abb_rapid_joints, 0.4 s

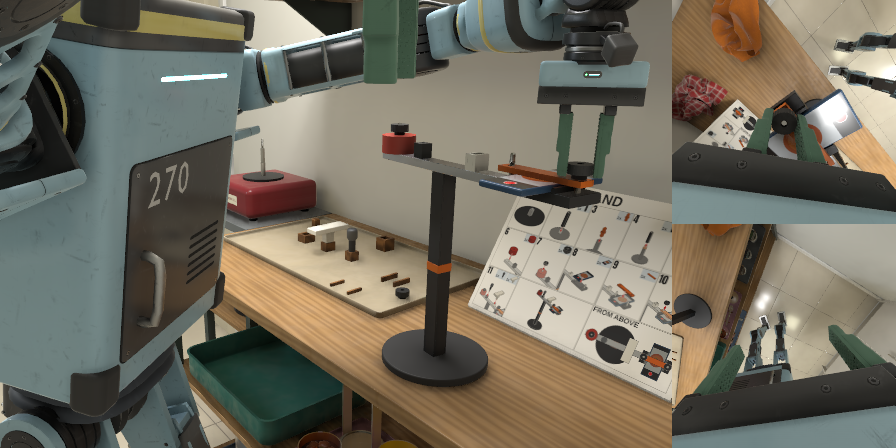R joints 122 44 -74 104 -64 115 -111, 373 -216 495, 0 0 -100, 0 -100 0, 110. L joints 111 10 -86 57 96 -102 -49, 561 77 376, 0 0 -100, -99 12 0, 28. Torso joints 510. Base. Camera 432 -654 498, -22 94 -27, 97 23 0
T_ROB_R: MoveAbsJ [122.1,43.6,-73.9,104.2,-64.3,115.2,-111.3], vmax, fine, tool0;
T_ROB_R: g_MoveTo 110.0;
T_ROB_L: MoveAbsJ [110.9,9.8,-85.7,56.5,96.2,-101.5,-49.4], vmax, fine, tool0;
T_ROB_L: g_MoveTo 28.4;
Set_torso [509.7];
Set_base [0.0,0.0,0.0];

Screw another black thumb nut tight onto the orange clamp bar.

T_ROB_L: MoveAbsJ [110.5,9.8,-84.8,56.9,95.1,-101.9,-100.6], vmax, fine, tool0;
T_ROB_L: g_MoveTo 23.4;
Set_base [0.1,0.0,0.0];
